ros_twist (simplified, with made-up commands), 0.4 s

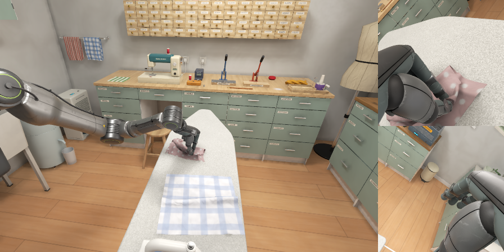R 709 44 1567, 0 0 -100, 100 0 0, 114, tips 18 -13 147, 25 124 148, 5 125 149, -15 125 145, -33 123 122. L 601 587 913, 1 -1 -100, -45 -89 0, 0, tips 19 -46 149, 20 -62 150, 7 -54 75, -12 -51 67, -26 -50 61. Camera 686 -170 1469, -11 87 -48, 99 14 1

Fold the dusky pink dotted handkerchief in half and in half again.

right_twist: {linear: {x: 0.001, y: 0.000, z: 0.000}, angular: {x: 0.00, y: 0.00, z: 0.00}}
right_gripper: {position: 0.114}
right_thumb: {thumb_x: 0.000, thumb_y: 0.000, thumb_z: 0.000}
right_index: {index_x: 0.000, index_y: 0.000, index_z: 0.000}
right_middle: {middle_x: 0.000, middle_y: 0.000, middle_z: 0.000}
right_ring: {ring_x: 0.000, ring_y: 0.000, ring_z: 0.000}
right_little: {little_x: 0.000, little_y: 0.000, little_z: 0.000}
left_twist: {linear: {x: 0.036, y: -0.002, z: -0.011}, angular: {x: 0.01, y: 0.00, z: 0.20}}
left_gripper: {position: 0.000}
left_thumb: {thumb_x: 0.000, thumb_y: 0.000, thumb_z: 0.000}
left_index: {index_x: 0.000, index_y: 0.000, index_z: 0.000}
left_middle: {middle_x: 0.000, middle_y: 0.000, middle_z: 0.000}
left_ring: {ring_x: 0.000, ring_y: 0.000, ring_z: 0.000}
left_little: {little_x: 0.000, little_y: 0.000, little_z: 0.000}
